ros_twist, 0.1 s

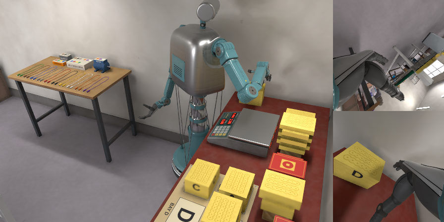R 373 -272 968, 1 0 -100, 90 43 1, 96, tips 16 -36 106, 21 130 107, 4 131 108. L -379 237 739, -92 2 39, 39 1 92, 96, tips 15 12 123, 21 -106 124, 4 -106 125. Base. Camera -970 -1553 1933, 34 77 -54, 89 -45 -7

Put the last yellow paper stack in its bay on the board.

right_twist: {linear: {x: 0.049, y: 0.235, z: -0.049}, angular: {x: 0.00, y: 0.04, z: 0.44}}
right_gripper: {position: 0.096}
right_thumb: {thumb_x: 0.000, thumb_y: 0.000, thumb_z: 0.000}
right_index: {index_x: 0.000, index_y: 0.000, index_z: 0.000}
right_middle: {middle_x: 0.000, middle_y: 0.000, middle_z: 0.000}
left_twist: {linear: {x: 0.000, y: 0.000, z: 0.000}, angular: {x: 0.00, y: 0.00, z: 0.00}}
left_gripper: {position: 0.096}
left_thumb: {thumb_x: 0.000, thumb_y: 0.000, thumb_z: 0.000}
left_index: {index_x: 0.000, index_y: 0.000, index_z: 0.000}
left_middle: {middle_x: 0.000, middle_y: 0.000, middle_z: 0.000}
cmd_vel: {linear: {x: 0.000, y: 0.000}, angular: {z: 0.00}}
